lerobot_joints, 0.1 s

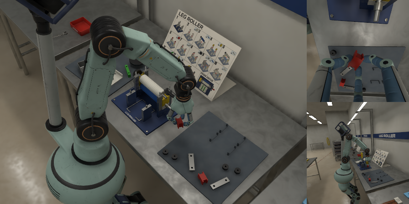R joints 26 3 127 5 43 -3, 302 -156 982, 0 -1 -100, 89 -45 0, 28, tips 0 -24 147, 18 12 146, -17 12 145. Torso joints 257. Base. Camera -339 -729 2076, 43 50 -75, 76 -65 0
{"j1.pos": 26.4, "j2.pos": 2.6, "j3.pos": 127.0, "j4.pos": 5.0, "j5.pos": 42.6, "j6.pos": -3.3, "grip.pos": 20, "thumb_x.pos": 0.0, "thumb_y.pos": -23.7, "thumb_z.pos": 146.7, "index_x.pos": 17.7, "index_y.pos": 12.1, "index_z.pos": 145.5, "middle_x.pos": -17.0, "middle_y.pos": 12.0, "middle_z.pos": 145.2, "t1.pos": 257.0, "forward.pos": 0.0, "left.pos": 0.0, "turn_left.pos": 0.0}

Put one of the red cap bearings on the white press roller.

{"j1.pos": 22.7, "j2.pos": 0.0, "j3.pos": 125.6, "j4.pos": 4.0, "j5.pos": 46.2, "j6.pos": -16.7, "grip.pos": 9, "thumb_x.pos": 0.0, "thumb_y.pos": -16.9, "thumb_z.pos": 143.7, "index_x.pos": 14.8, "index_y.pos": 8.2, "index_z.pos": 144.1, "middle_x.pos": -15.0, "middle_y.pos": 8.9, "middle_z.pos": 144.3, "t1.pos": 257.0, "forward.pos": -0.1, "left.pos": 0.1, "turn_left.pos": 0.0}
